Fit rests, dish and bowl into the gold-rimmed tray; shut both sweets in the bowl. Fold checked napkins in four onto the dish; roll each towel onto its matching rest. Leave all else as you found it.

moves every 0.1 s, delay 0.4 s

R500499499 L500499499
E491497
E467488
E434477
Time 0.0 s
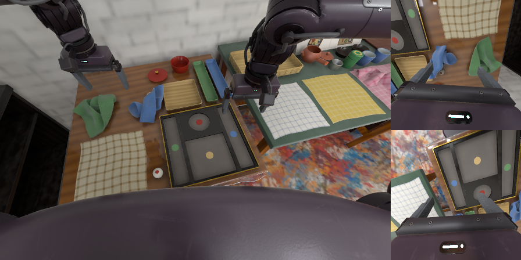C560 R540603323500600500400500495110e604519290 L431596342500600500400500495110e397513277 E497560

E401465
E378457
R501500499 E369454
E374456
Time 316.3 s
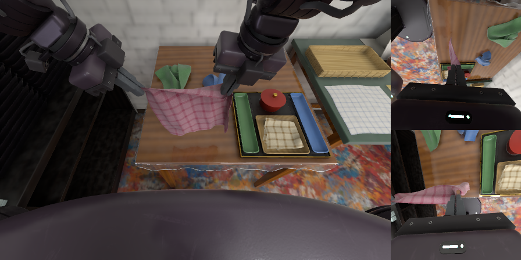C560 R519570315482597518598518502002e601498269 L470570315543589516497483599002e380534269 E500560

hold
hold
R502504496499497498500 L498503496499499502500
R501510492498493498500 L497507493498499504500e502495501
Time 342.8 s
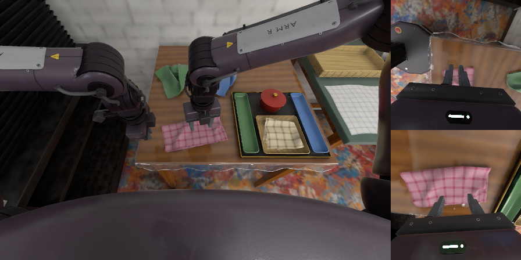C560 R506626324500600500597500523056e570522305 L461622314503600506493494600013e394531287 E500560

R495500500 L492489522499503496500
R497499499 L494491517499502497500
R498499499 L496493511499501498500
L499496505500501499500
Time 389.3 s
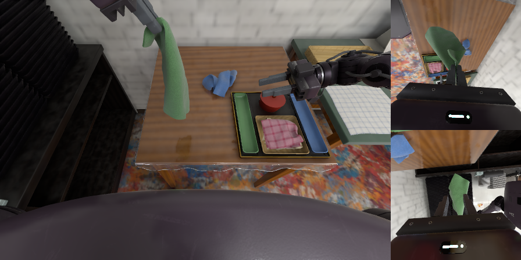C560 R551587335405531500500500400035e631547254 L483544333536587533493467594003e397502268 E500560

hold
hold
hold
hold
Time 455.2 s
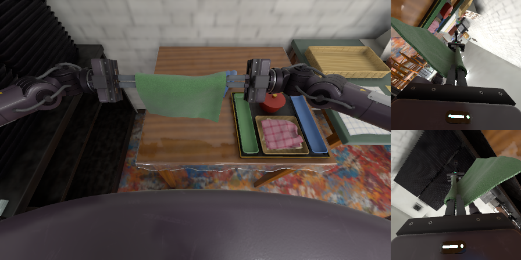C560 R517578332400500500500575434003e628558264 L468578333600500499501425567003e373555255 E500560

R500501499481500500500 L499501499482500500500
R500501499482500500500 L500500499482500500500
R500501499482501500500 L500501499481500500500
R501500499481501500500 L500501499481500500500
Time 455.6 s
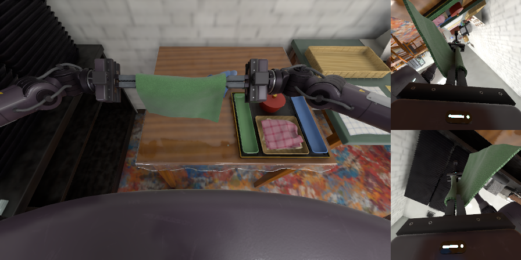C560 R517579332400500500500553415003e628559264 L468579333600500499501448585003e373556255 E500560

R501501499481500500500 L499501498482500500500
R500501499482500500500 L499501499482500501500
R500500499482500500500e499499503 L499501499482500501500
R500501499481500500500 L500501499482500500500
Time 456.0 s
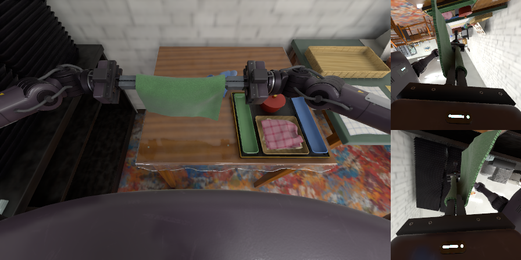C560 R516580332400500500500527404003e628560264 L468580333600500499501474597003e373556255 E500560

R500501499482500501500 L500501499481500500500
R500501499482500501500 L500500499481500500500
R501501499481500500500 L499500499482500500500e500498502
R501501499481500500500 L499501499482500500500
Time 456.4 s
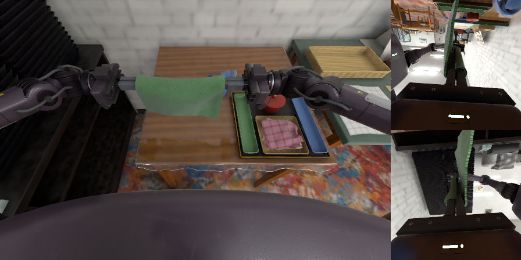C560 R516580332400501500500498400003e628560264 L467580333600500499501502600003e373557255 E500560

R500501499482500500500 L500501499482500500500
R500502499482500500500 L500503498481500500500
R500503498481500500500 L499503499481500500500
R500504498481500500500 L499504499482500500500
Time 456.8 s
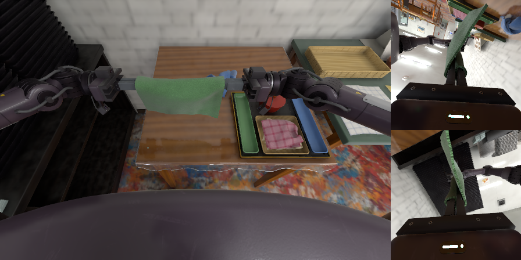C560 R516581332400500500500470405003e627560264 L467581333600500499501530595003e373557255 E500560

R500505498482500500500 L500505498481500501500
R501506499482500500500 L500505498481500501500
R500506498482500500500 L499506498482500500500
R500505498482500500500 L499506498482500500500
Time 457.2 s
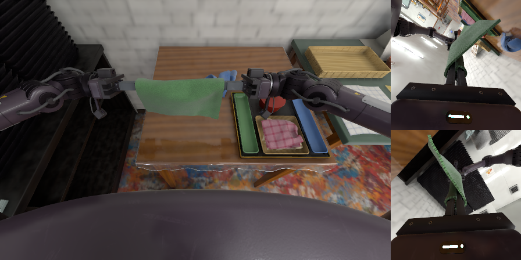C560 R516582332400500500500444417003e627562264 L467582332600500499501556583003e373557255 E500560

R500505498481500500500 L499505498482500500500
R500505498481500501500 L500505498481500500500
R500506498482500501500e499501502 L500505498481500500500
R501506498482500500500 L500506498482500500500
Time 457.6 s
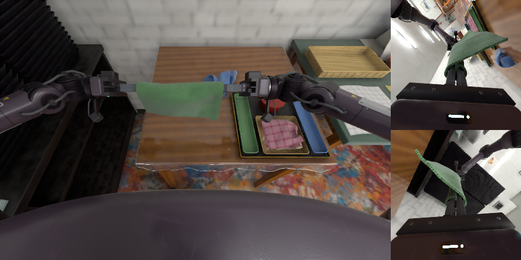C560 R516585332400500500500424436003e627563264 L467585332600500499500577564003e373558255 E500560

R501505498481500500500 L500506498482500500500
R500506498481500500500 L500506498481500500500
R500506499482500500500 L499505499481500500500
R500505499482500500500 L499505499482500500500
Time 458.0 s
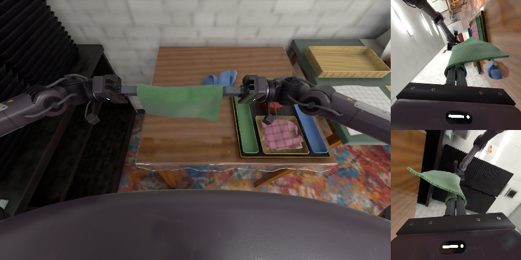C560 R516588331400500500500408460003e627564264 L467588332600500499500592539003e373559255 E500560

R500505498481500500500 L500506498482500501500
R501506498481500500500 L500506498482500501500
R501507498482500500500 L499507498481500500500
R500507498482500500500 L499507498481500500500
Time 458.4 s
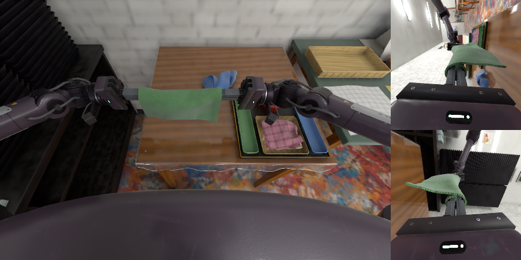C560 R516591331400500500500400491003e626566264 L466591331600500500500600508003e374561255 E500560

R500507498482500500500 L499507498482500500500
R500506498483500500500 L500506498483500500500
R500506498484500500500e496516497 L500506498484500500500e502512499
R500506499483500500500e493531492 L500506499484500500500e504522496
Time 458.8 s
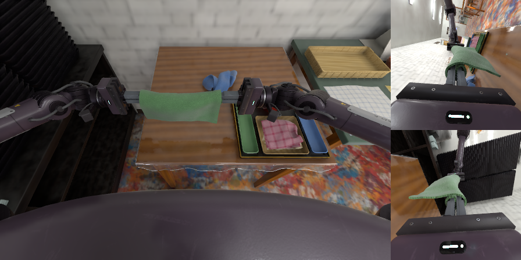C560 R516593331400500500500401516003e626568264 L466594331600500500500599483003e374562255 E500560

R500507498482500500500e488540490 L500507498482500500500e506528496
R500507498482500500500e484542490 L500506498482500500500e508529497
R500507499482500500500e479542492 L499506498482500500500e510530498
R500506499481500500500e474543494 L499506498482500500500e512531500
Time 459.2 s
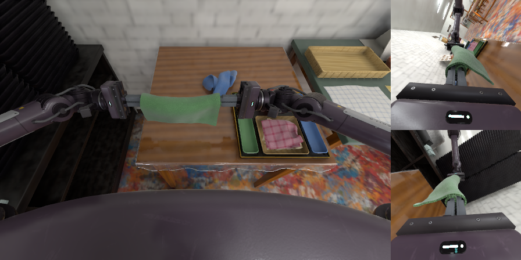C560 R515597330400500500500409541003e625571263 L466597331600500499500591458003e374565255 E500560

R500506499481500500500e468544495 L500506498481500501500e514531502
R501505498484500500500e467537498 L500505498484500501500e514527503
R501504498489500500500e472527500 L500503498489501500500e512520504
R500502498494499499500e482515502 L500502498493501500500
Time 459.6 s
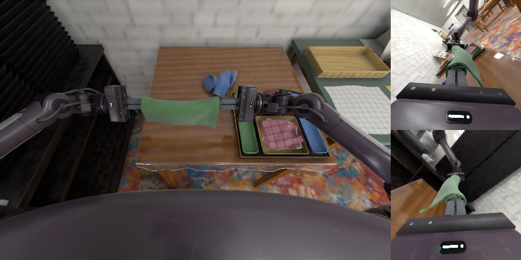C560 R515600330400500500500424565003e619589258 L466600330600500500500576435003e377577253 E500560

hold
R501499499499500500500
hold
hold
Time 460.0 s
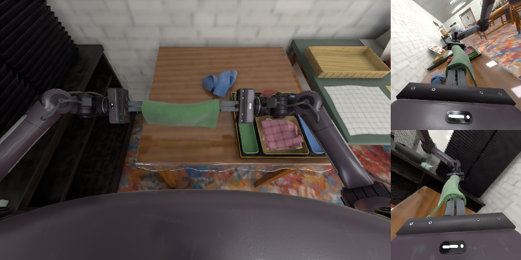C560 R515603330400500501501441581003e606605256 L466603330600500500500559419003e383588253 E500560

hold
hold
hold
Re499497502 Le503500502
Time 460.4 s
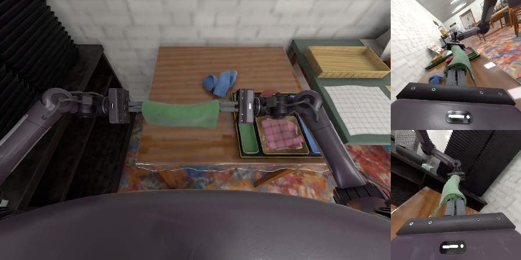C560 R515603330400500500500443582003e604607256 L466603330600500499499557418003e383589253 E500560

Re499494501 Le503497502
Re499491501 L500500499e502493503
R501501499e499489501 Le502491503
Re499487501 Le502489504
Re499486502 Le502487504
Re499484502 L500500499e503486504
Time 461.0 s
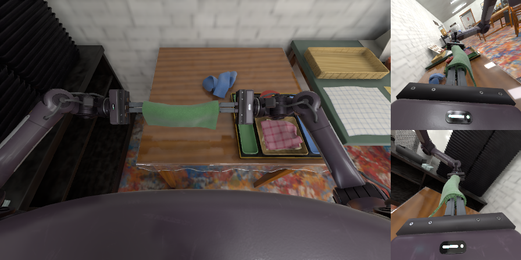C560 R515605330400500500500443582003e604607256 L466605330600500499499557418003e384590253 E500560

Re498483502 Le503485505
Re498482503 Le504484506
Re498481504 Le504484506
Re497481504 Le504483507
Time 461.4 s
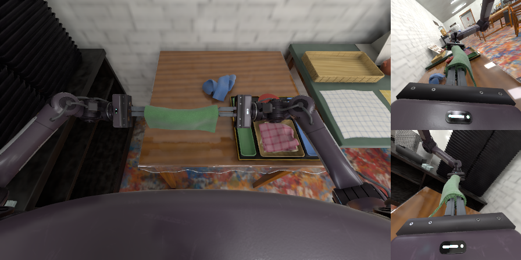C560 R515611330400500500500443582003e604608256 L466611330600500499499557418003e384591254 E500560

Re497481504 Le504483507
Re497481505 Le505483507
Re497481506 L501500498e505483508
Re497480506 Le506483509
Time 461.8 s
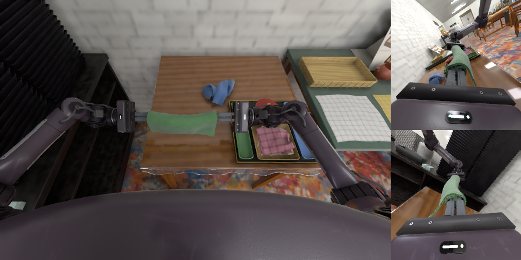C560 R515619330400500500500443582003e603608256 L466619330600500499499557418003e386592256 E500560

Re496480507 Le506483509
Re496480507 L500499499e506482510
Re496480508 Le507483510
Re495480508 Le507483511
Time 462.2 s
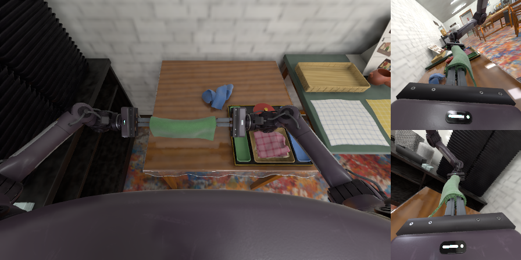C560 R515628330400500500500443582003e602609258 L466628330600500499499557418003e387593259 E500560

Re494480509 L500499499e508482511
Re494479510 Le508482512
Re494481510 Le508483512
R501499499e495485508 Le507487510
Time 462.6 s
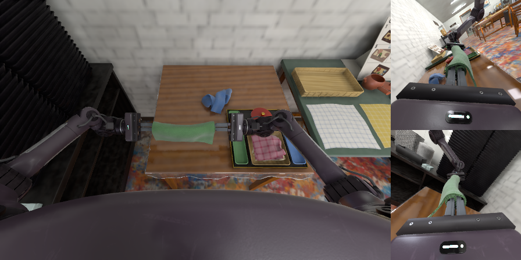C560 R515637330400500500500443582003e601609260 L466636330600500499499557418003e390594262 E500560

Re496489507 Le506490507
Re497491506 Le504493506
R500498498 L500498498
Re498496504 Le503497503
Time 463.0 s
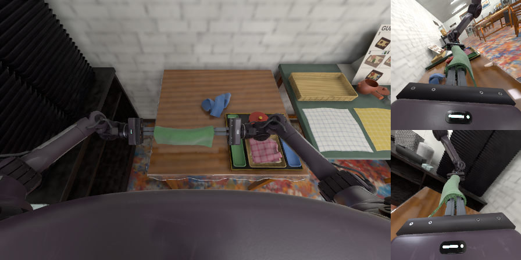C560 R515645330400500500500443582003e599609263 L466645330600500499499557418003e393595267 E500560

hold
hold
hold
hold
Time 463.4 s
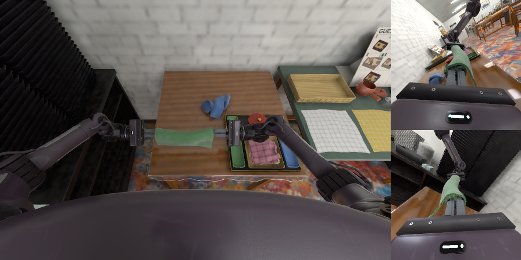C560 R515648329400500500500443582003e598608264 L466647330600500499499557418003e394595269 E500560

R501502501499500499500 L500502500499500501500
R501507502498500497500 L500506502498500502500
R500511504497500496500 L501510504497500504500
R500513505496500496500 L501513505497499505500
R501514505496500495500 L500515505497499505500
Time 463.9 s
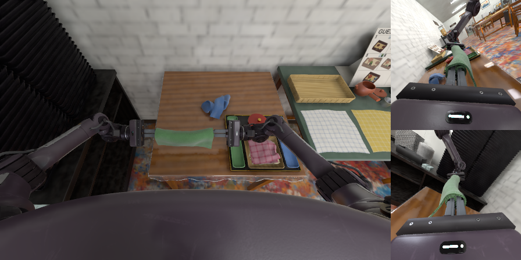C560 R515648330400500500500443582003e597608265 L466648330600500499499557418003e395595269 E500560

R500515504496501495500 L500515504496500505500
R500515501495501495500 L501515501494500504500
R501515498493501496500 L500515498493499504500
R501515495493501497500 L500514494493499503500
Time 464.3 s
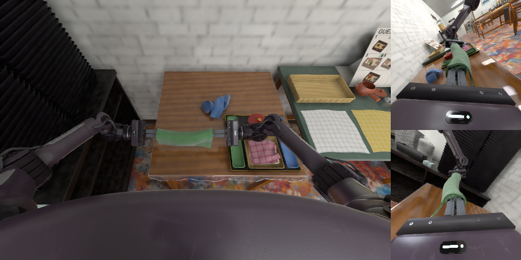C560 R515654332400506500497447585003e596607268 L466654332600506500497553415003e397595271 E500560

R500514492493501497500 L500514491493499503500
R500512488493501497500 L501512488493499503500
R500510486493501498500 L501509486493499502500
R501508485493501498500 L500507485494499502500
